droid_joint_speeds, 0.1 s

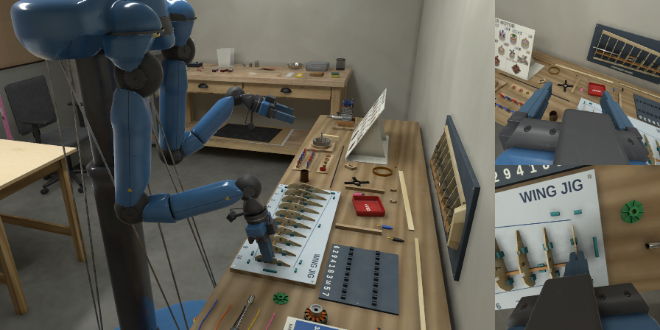R joints -8 -15 119 -6 -90 23, 390 -194 40, 25 -7 -97, -26 -96 0, 2. L joints 33 -15 144 34 -66 -28, 467 330 310, 94 0 -34, 0 -100 0, 94. Torso joints 732. Base. Camera 403 -1171 752, -7 92 -40, 100 6 -2

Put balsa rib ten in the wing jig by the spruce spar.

[0.00, 0.00, 0.00, 0.00, 0.00, 0.00, 0.85, 0.00, 0.00, 0.00, 0.00, 0.00, 0.00, 0.00, 0.000, 0.000, 0.000, 0.00]
